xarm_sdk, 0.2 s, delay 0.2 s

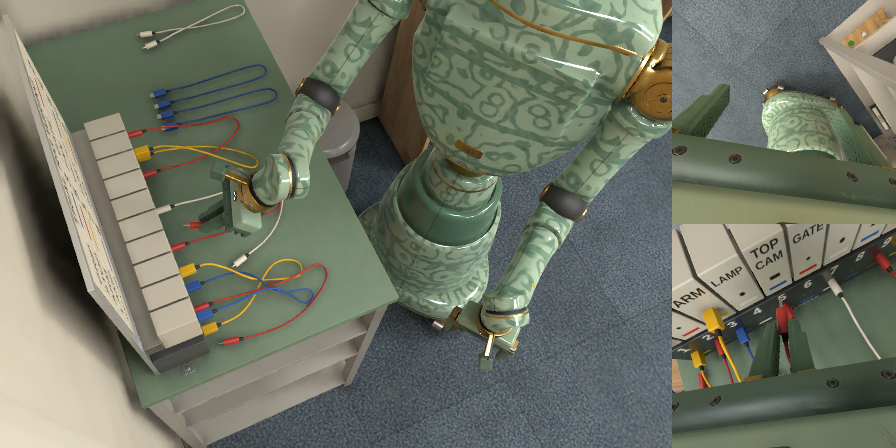R 566 -355 983, 43 -57 -70, -79 -61 1, 12. L 431 198 789, 0 0 -100, 0 -100 0, 110. Base. Camera 934 41 2041, -42 -16 -89, -50 87 8
right.set_servo_cartesian([566.1, -355.4, 982.8, 179.5, -45.5, -51.9])
right.set_gripper_position(89)
left.set_servo_cartesian([431.2, 197.8, 789.1, -180.0, 0.1, 0.0])
left.set_gripper_position(850)
base.move(0.0, 0.0, 0.0)

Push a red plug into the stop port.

right.set_servo_cartesian([622.6, -300.1, 997.0, 179.6, -45.2, -40.8])
right.set_gripper_position(2)
left.set_servo_cartesian([431.2, 197.7, 789.2, -180.0, 0.1, 0.0])
base.move(-0.1, 0.0, 0.0)
